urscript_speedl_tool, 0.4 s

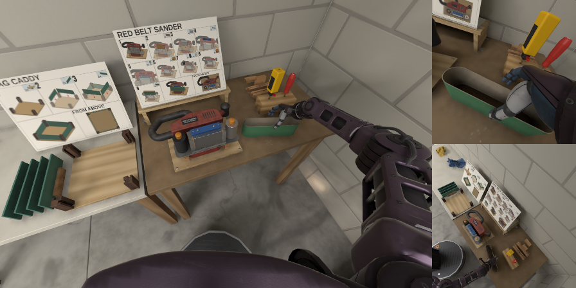R 257 546 504, -38 93 -2, -3 0 100, 66, tips 13 0 104, 20 78 105, 5 78 105, -9 34 55, -18 33 50. Base. Head 2 56. Camera 633, 0 83 56, 100 0 0

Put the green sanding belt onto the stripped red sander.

speedl(in_tool([-0.001, 0.001, 0.024, -0.01, -0.02, -0.01]), a=5)
rq_move(46)
set_thumb([0.000, 0.000, 0.000])
set_index([0.000, 0.000, 0.000])
set_middle([0.000, 0.000, 0.000])
set_ring([0.000, 0.000, 0.000])
set_little([0.000, 0.000, 0.000])
set_base([0.000, 0.000, 0.000])
set_head([0.00, 0.00])
